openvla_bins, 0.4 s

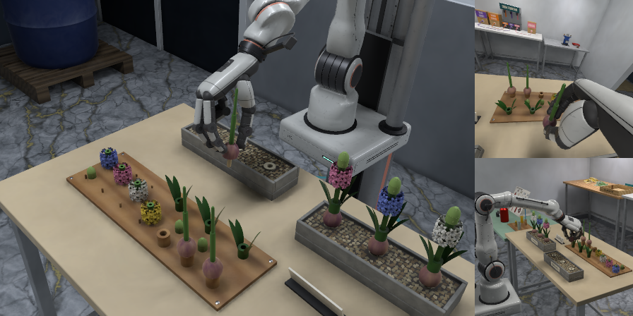R -17 -34 1082, 10 96 25, -93 18 -32, 25, tips 21 42 176, 33 88 178, 8 90 177, -15 61 79, -31 59 72. Base. Camera 764, 3 -81 -58

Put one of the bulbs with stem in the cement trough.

162 117 168 126 142 140 20 128 128 128 128 128 128 128 128 128 128 128 128 128 128 128 128 128 128
